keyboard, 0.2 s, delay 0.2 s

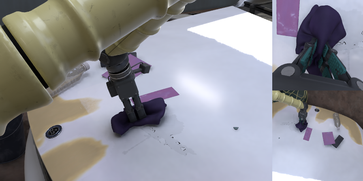R -3 580 981, 27 94 19, 22 14 -97, 15. Camera 1437, 0 46 89, 100 0 0

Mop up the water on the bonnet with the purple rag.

> a16 f4 s17 x7
